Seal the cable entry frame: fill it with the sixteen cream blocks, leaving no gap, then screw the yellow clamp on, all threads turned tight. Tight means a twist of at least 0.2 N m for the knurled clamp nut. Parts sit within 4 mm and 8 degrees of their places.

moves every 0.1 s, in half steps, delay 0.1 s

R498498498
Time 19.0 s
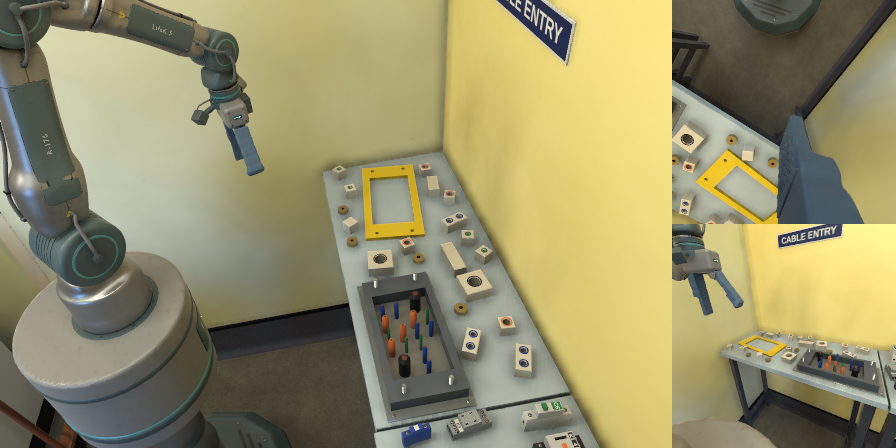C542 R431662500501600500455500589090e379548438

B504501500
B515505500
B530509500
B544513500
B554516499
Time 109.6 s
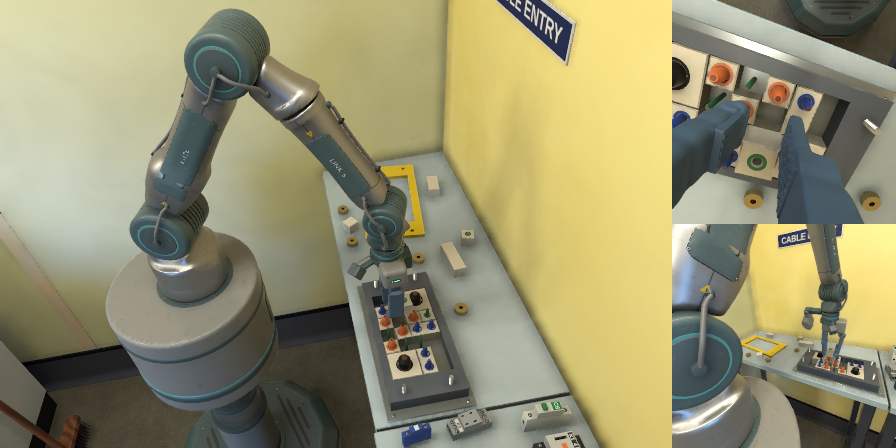C542 R504718431501600502484499599029e449576441

R471508477
R489502491
hold
hold
R496512501
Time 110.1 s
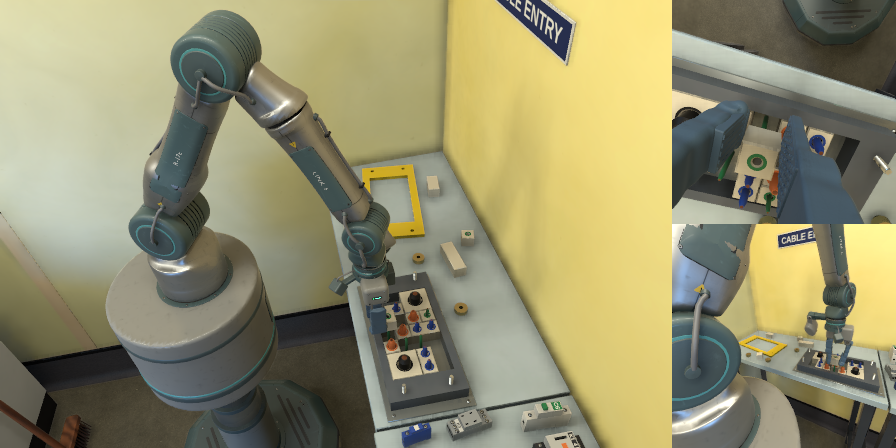C542 R499720426501600501486499599029e448576440

R496526501
R498530500
R498522500
R496512502
R496506502500502500510
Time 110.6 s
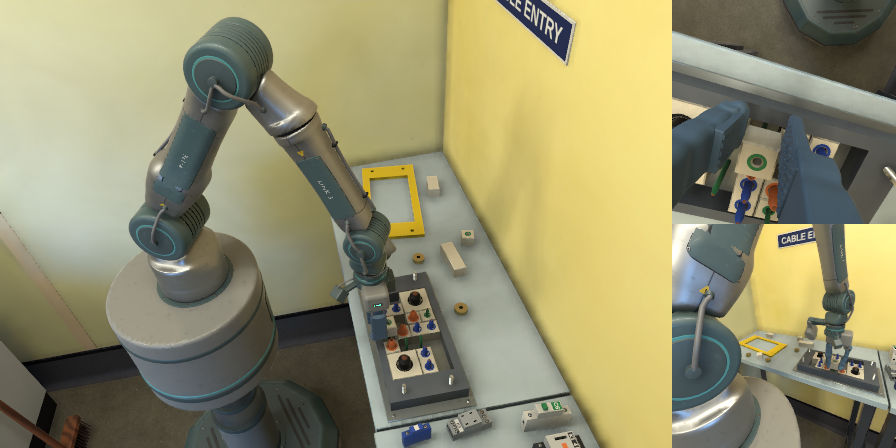C542 R499725426501600501486499599029e453579438

R498502502500502500508
R499500504
hold
hold
hold
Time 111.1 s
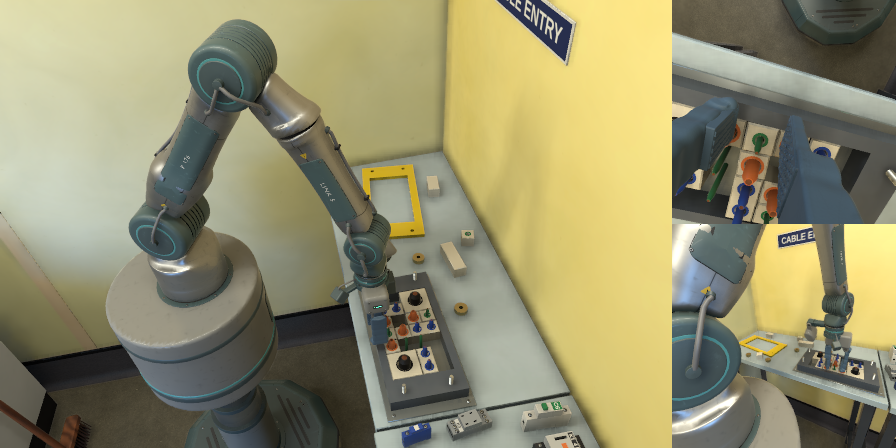C542 R499726427501600501487499599037e454579438

hold
hold
R503480510500494500500
R515466522500488500504
R536468546500478498500
R553484570500470500500
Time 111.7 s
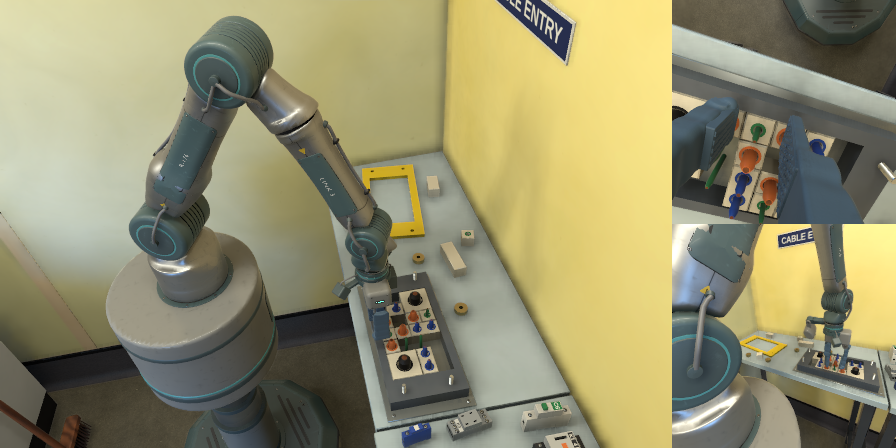C542 R501722430501600501481499598037e452578442

R569494586500460500500
R574496593500452500500
R577498595500446500500
R577498595500442500500
R577498595502442498500
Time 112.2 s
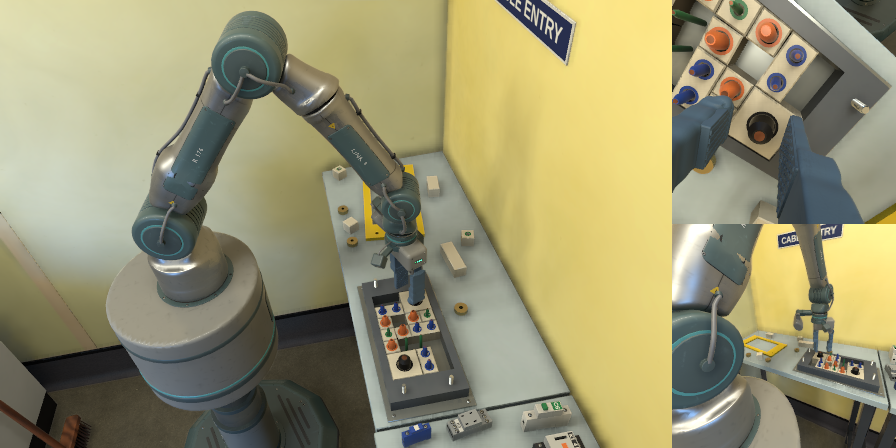C542 R519721452500600500444500583041e461583454

R577498595502442498500
R577498595502442498500
R579498597500442498500
R577498597500446498500
R577498595502450500500
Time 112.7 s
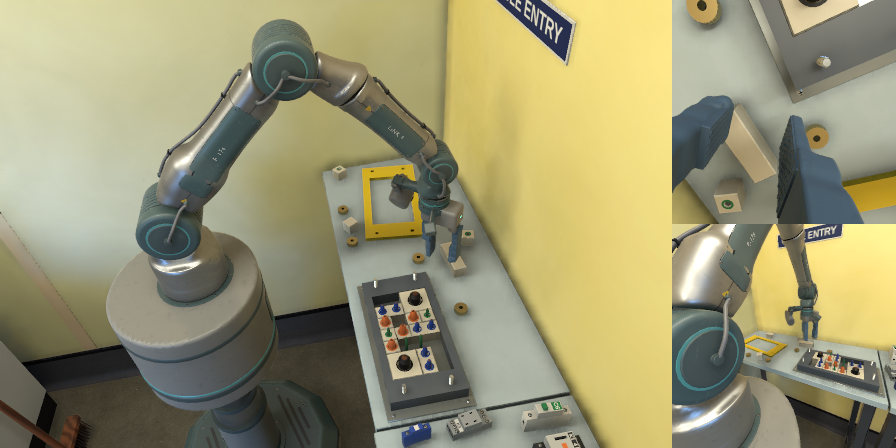C542 R540721477500600499410501544041e471594467

R572506590502458500500
R564516579502466498500
R546528559502478498500
R529532537502490498500
R512522517
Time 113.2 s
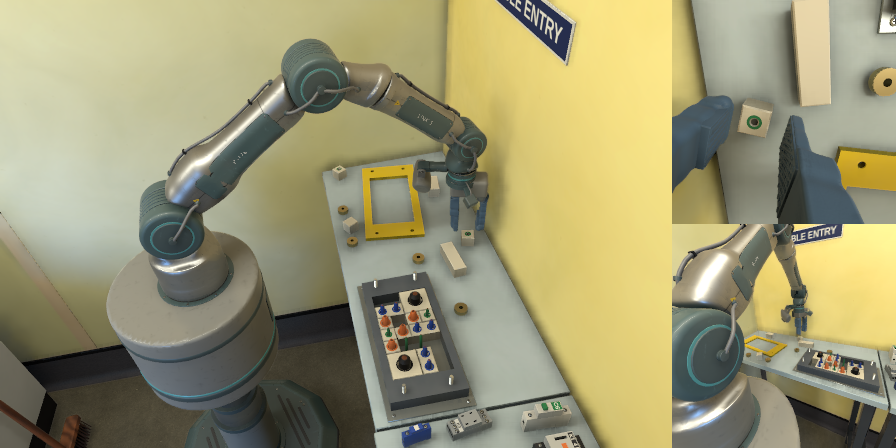C542 R556725497500600500401500515041e480608477

R503506506
R498496500500500498500
hold
R498498500
R498502500
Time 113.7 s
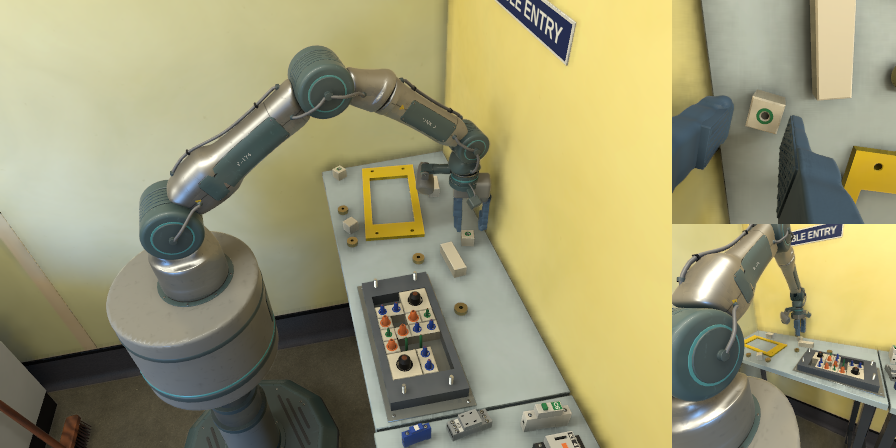C542 R557727498501600500401501515041e481609477

R498518500
R496536499
R496538499
R498528500
R502512500
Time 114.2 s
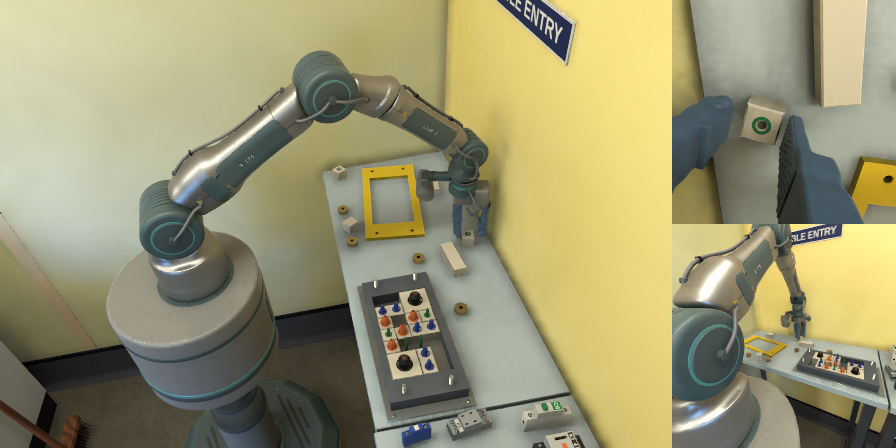C542 R557734498501600500401501515041e483613478

R502504500500500500460
R502500500
hold
hold
hold
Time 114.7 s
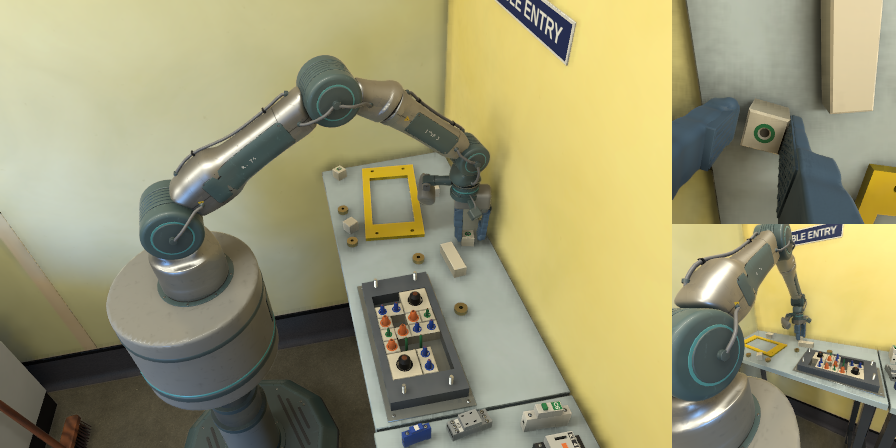C542 R558736498500600500401500515030e484614478

hold
R498492500
R498472500
R496448497
R490420485500510500500
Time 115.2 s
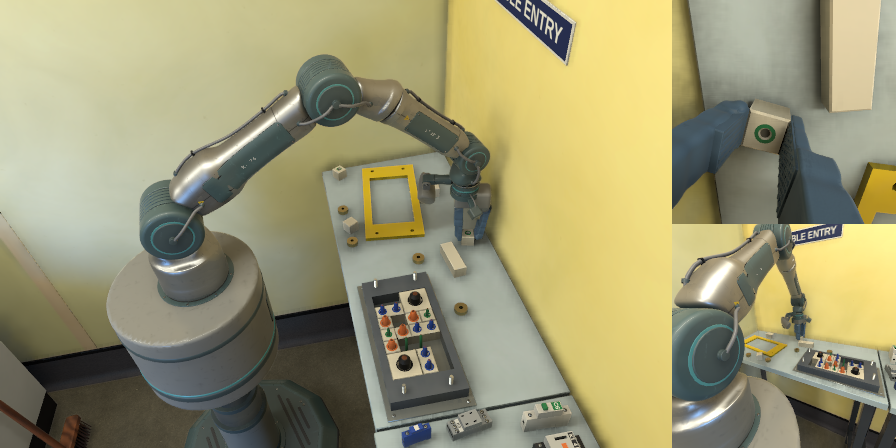C542 R558732498501600500401501515029e482611477

R480408468500522500500
R462428436500536500500
R444460406500546500500
R434486389500554502500
R431494388500558502500
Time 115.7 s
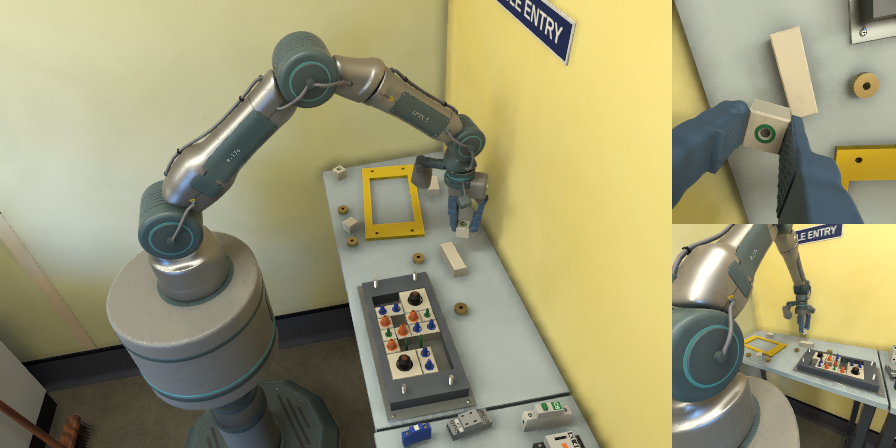C542 R551717486501600500407501537029e474598470

R431498388500560502500
R431496388500562502500
R431496388498562502500
R431498388498562502500
R433498388498558500500
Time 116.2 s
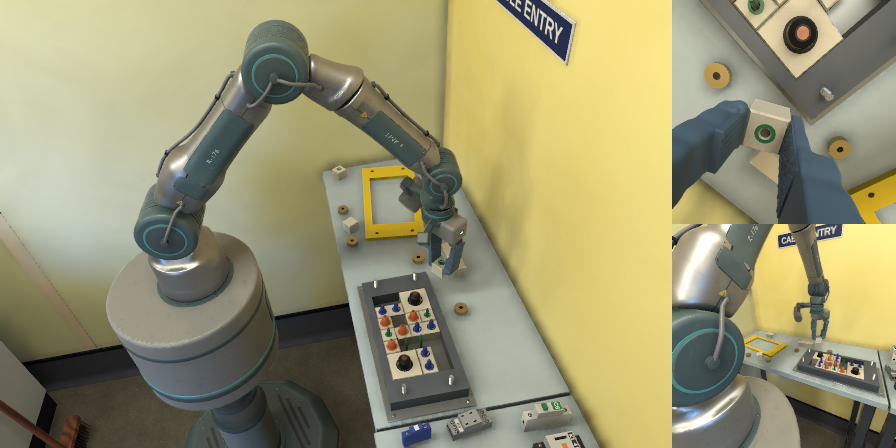C542 R532717454500600501444499583029e464585452

R434498389500554500500
R434498393500548500500
R439500401498540500500
R452506421498524502500
R465512444498510502500
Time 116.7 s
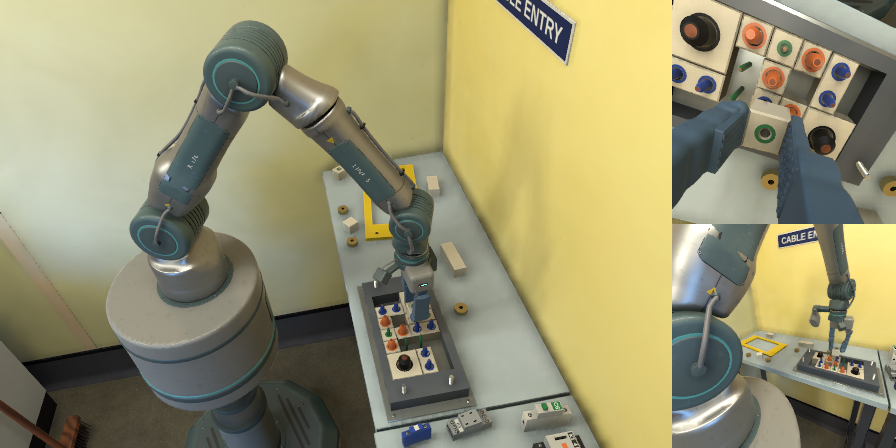C542 R517718426501600502484498599029e456581439

R482510470498502500500
R493502489
hold
hold
R498516500
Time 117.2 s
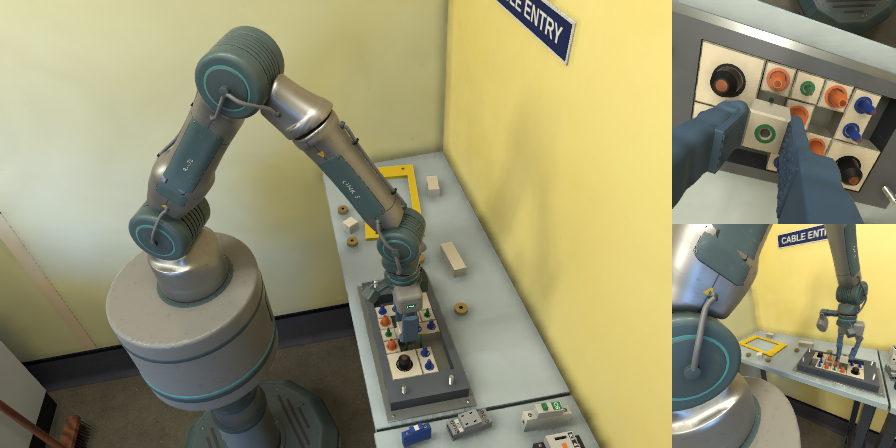C542 R514719421501600501486499599029e456581437

R498534500
R498532500498502500500
R498516502498502500510
R497504504500500498508
hold
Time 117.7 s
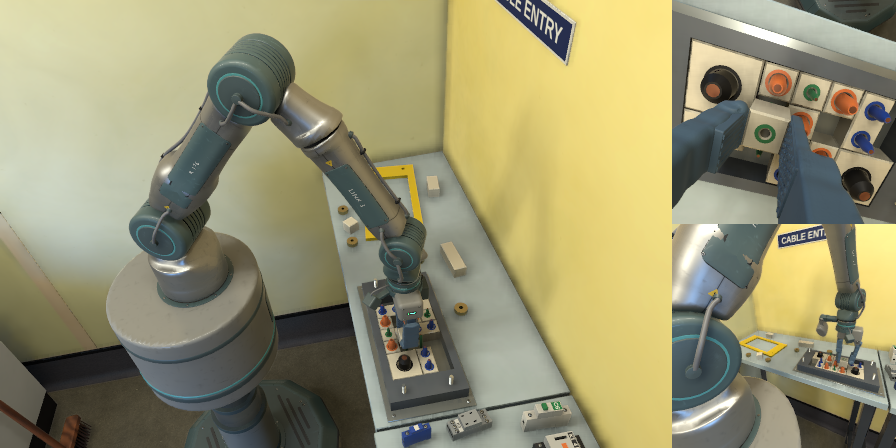C542 R514725421500600500487500599031e460584436

hold
R498496502
hold
hold
hold
